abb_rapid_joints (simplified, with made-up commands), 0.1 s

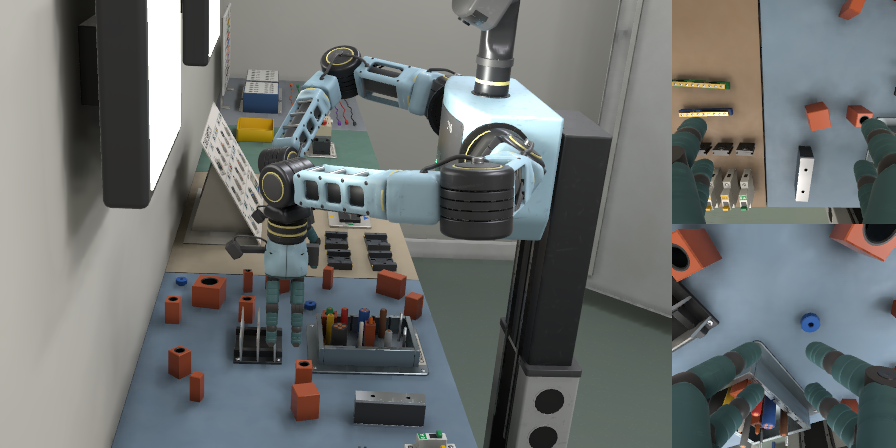R joints 99 44 -124 111 -76 61 -2, 371 -148 990, -23 14 -96, -52 -86 0, 32, tips 19 -24 131, 19 24 131, -19 24 131, -19 -24 131. L joints 119 71 -124 119 -85 80 -45, 410 295 1101, 0 0 -100, 0 -100 0, 112, tips 19 66 131, 19 -66 131, -19 -66 131, -19 66 131. Torso joints 843. Base. Camera 436 1490 1722, -8 -93 -36, -100 6 6
T_ROB_R: MoveAbsJ [99.2,44.3,-124.3,110.9,-76.3,60.8,-1.8], v10, fine, tool0;
T_ROB_R: g_MoveTo 32.3;
T_ROB_R: Set_thumb [18.6,-24.4,131.1];
T_ROB_R: Set_index [18.6,24.1,130.9];
T_ROB_R: Set_middle [-18.6,24.4,130.9];
T_ROB_R: Set_ring [-18.6,-24.2,131.3];
T_ROB_L: MoveAbsJ [119.3,70.8,-124.1,119.3,-84.9,80.1,-44.8], v10, fine, tool0;
T_ROB_L: g_MoveTo 111.7;
T_ROB_L: Set_thumb [18.6,66.1,131.0];
T_ROB_L: Set_index [18.6,-66.1,131.0];
T_ROB_L: Set_middle [-18.6,-66.1,131.0];
T_ROB_L: Set_ring [-18.6,66.1,131.0];
Set_torso [843.3];
Set_base [0.0,0.0,0.0];

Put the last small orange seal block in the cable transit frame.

T_ROB_R: MoveAbsJ [97.6,43.7,-122.8,97.8,-74.3,70.0,-34.5], v600, fine, tool0;
T_ROB_R: g_MoveTo 32.0;
T_ROB_R: Set_thumb [18.6,-24.0,131.5];
T_ROB_R: Set_index [18.6,24.2,130.8];
T_ROB_R: Set_middle [-18.6,24.6,131.4];
T_ROB_R: Set_ring [-18.6,-23.9,131.4];
